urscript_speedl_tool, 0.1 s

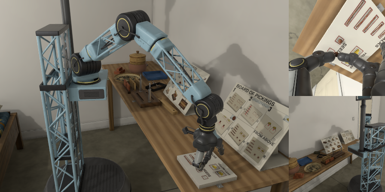R 253 671 890, 4 100 8, 61 -9 78, 5, tips 0 -16 158, 30 110 168, 0 12 160, -30 111 167. Base. Camera 1520, 0 38 93, 100 -1 0

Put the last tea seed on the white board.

speedl(in_tool([-0.044, -0.041, 0.085, 0.01, -0.01, 0.05]), a=5)
rq_move(255)
set_thumb([0.000, 0.000, 0.000])
set_index([0.000, 0.000, 0.000])
set_middle([0.000, 0.000, 0.000])
set_ring([0.000, 0.000, 0.000])
set_base([0.000, 0.000, 0.00])
